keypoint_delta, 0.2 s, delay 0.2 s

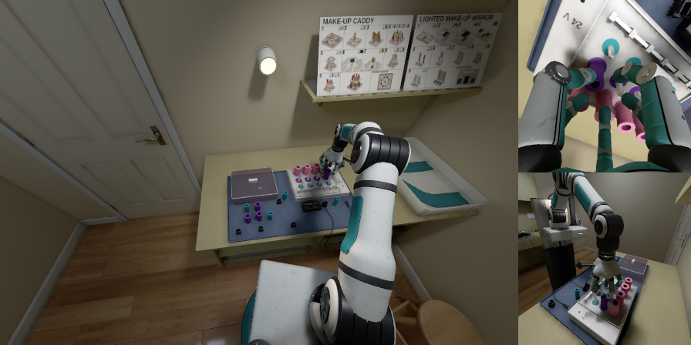R 391 725 649, 1 100 0, -98 1 19, 48, tips 0 -31 147, 30 -10 147, 19 26 146, -19 27 146, -30 -10 146. Base. Camera 868, 0 76 65, 100 0 0

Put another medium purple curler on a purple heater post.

R415492453506501498492500503t500496500i505498501m502503500r498501500l495499501
